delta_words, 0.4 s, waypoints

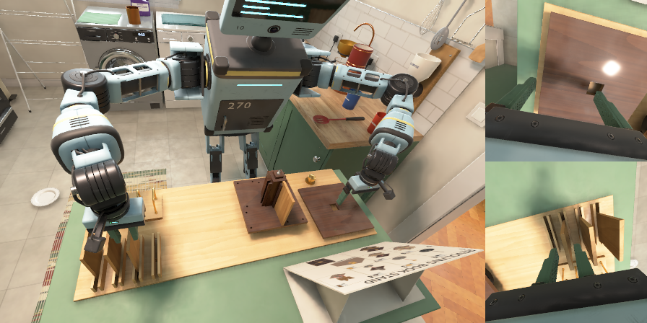R -216 565 275, 0 100 0, -97 0 -25, 28. L 517 677 534, 0 100 0, -97 0 -25, 104. Base. Camera 749, 9 70 71, 99 -13 0

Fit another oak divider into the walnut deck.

R down 42 tipaway 0 close 8 L right 0
